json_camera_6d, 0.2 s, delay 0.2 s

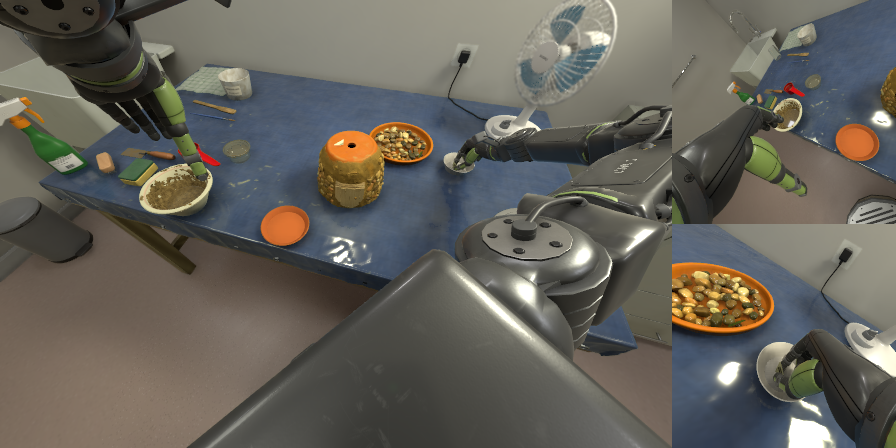R 409 -198 787, -25 46 85, 8 -87 49, 0, tips 16 37 123, 16 57 125, 7 44 66, -10 41 58, -22 40 53. L -210 -106 324, 0 57 82, 60 65 -45, 96, tips 15 12 123, 21 -106 124, 4 -106 125, -13 -107 122, -28 -104 102. Camera 1355, 0 -57 -82
{"right": {"position": [0.409, -0.198, 0.787], "rotation": [-0.965, -0.193, -0.178, 0.083, -0.868, 0.490], "gripper": 0.000, "thumb": [0.016, 0.037, 0.123], "index": [0.016, 0.057, 0.125], "middle": [0.007, 0.044, 0.066], "ring": [-0.010, 0.041, 0.058], "little": [-0.022, 0.040, 0.053]}, "left": {"position": [-0.210, -0.106, 0.324], "rotation": [0.796, -0.498, 0.344, 0.605, 0.655, -0.453], "gripper": 0.096, "thumb": [0.015, 0.012, 0.123], "index": [0.021, -0.106, 0.124], "middle": [0.004, -0.106, 0.125], "ring": [-0.013, -0.107, 0.122], "little": [-0.028, -0.104, 0.102]}}

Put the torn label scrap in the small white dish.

{"right": {"position": [0.408, -0.205, 0.779], "rotation": [-0.965, -0.193, -0.178, 0.083, -0.867, 0.491], "gripper": 0.000, "thumb": [0.015, 0.038, 0.124], "index": [0.017, 0.053, 0.125], "middle": [0.006, 0.044, 0.075], "ring": [-0.010, 0.041, 0.066], "little": [-0.021, 0.039, 0.059]}, "left": {"position": [-0.210, -0.107, 0.325], "rotation": [0.796, -0.497, 0.344, 0.605, 0.654, -0.454], "gripper": 0.096, "thumb": [0.015, 0.012, 0.123], "index": [0.021, -0.106, 0.124], "middle": [0.004, -0.106, 0.125], "ring": [-0.013, -0.107, 0.122], "little": [-0.028, -0.104, 0.102]}}
